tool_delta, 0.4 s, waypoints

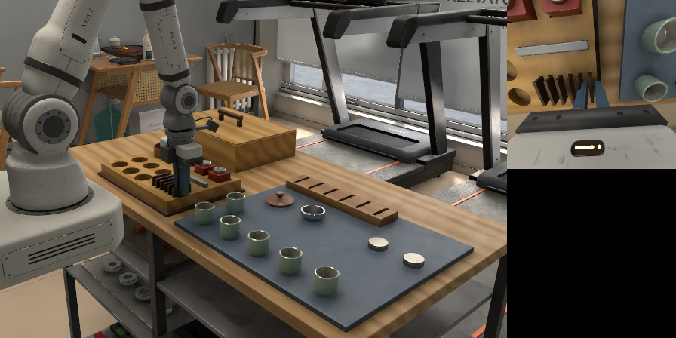R -161 503 1189, 0 100 0, 66 0 -75, 13. Base. Camera 554, 1 35 94, 100 -2 0

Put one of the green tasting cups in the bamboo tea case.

R500500501500500500507
